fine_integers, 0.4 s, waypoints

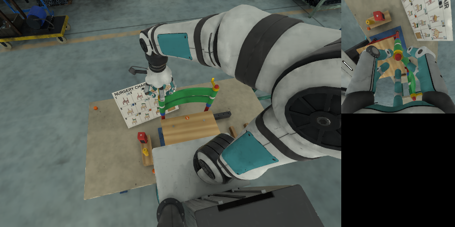R 391 137 509, 1 0 -100, 31 -95 1, 47, tips 0 -31 147, 30 -10 147, 19 25 146, -19 25 147, -30 -10 147. Base. Head -12 62. Camera 4 174 1033, 46 -10 -88, -21 -98 0
39108,13702,50905,30981,4869,148,4695,0,-3143,14681,2972,-972,14655,1885,2524,14642,-1869,2534,14676,-2986,-979,14696,0,0,0,-2104,10817

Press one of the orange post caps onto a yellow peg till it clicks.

39133,13815,53981,31008,4868,34,4644,0,-3161,14672,3037,-947,14720,1879,2514,14643,-1871,2555,14692,-2977,-967,14700,-3,5,0,-2084,10816
